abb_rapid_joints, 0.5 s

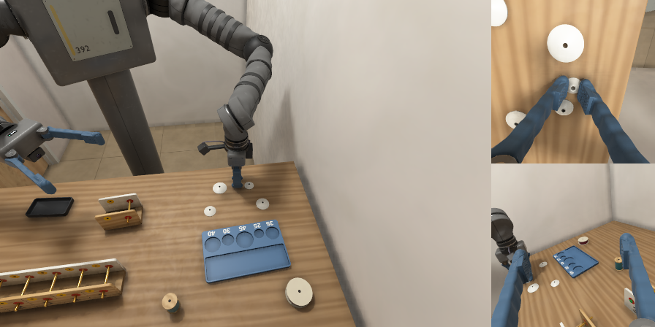R joints -3 64 -17 141 11 -25 -118, 489 -178 263, 82 58 -7, 57 -82 -4, 124. L joints 65 34 -77 89 -144 106 -107, 562 178 17, 1 0 -100, -82 58 -1, 14. Camera 975 -107 644, -54 41 -74, 59 81 2
T_ROB_R: MoveAbsJ [-2.7,64.1,-16.8,141.4,11.0,-24.5,-118.2], vmax, fine, tool0;
T_ROB_R: g_MoveTo 124.0;
T_ROB_L: MoveAbsJ [65.1,34.4,-77.0,88.8,-144.4,106.2,-106.6], vmax, fine, tool0;
T_ROB_L: g_MoveTo 13.8;

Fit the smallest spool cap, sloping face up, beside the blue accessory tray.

T_ROB_R: MoveAbsJ [-2.6,64.0,-17.0,141.5,11.1,-24.8,-118.2], vmax, fine, tool0;
T_ROB_L: MoveAbsJ [61.7,44.1,-76.2,101.5,-145.0,106.5,-99.5], vmax, fine, tool0;
